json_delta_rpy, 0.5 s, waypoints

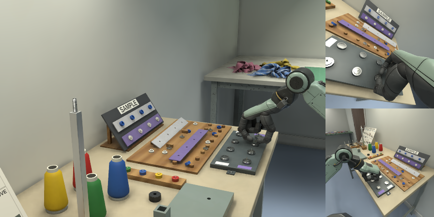R 496 -78 824, 0 0 -100, 96 -29 0, 5, tips 22 37 129, 24 69 131, 8 53 81, -13 50 71. Camera 345 1061 1272, 38 -88 -28, -92 -39 -1

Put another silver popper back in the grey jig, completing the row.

{"arm": {"position": {"x": 0.2, "y": 0.1, "z": -4.0}, "grip": 0.00, "thumb": {"thumb_x": 0.3, "thumb_y": 4.8, "thumb_z": -1.9}, "index": {"index_x": 0.4, "index_y": -3.5, "index_z": -2.1}, "middle": {"middle_x": 0.0, "middle_y": -0.7, "middle_z": 0.7}, "ring": {"ring_x": 0.0, "ring_y": -0.6, "ring_z": 0.7}}}
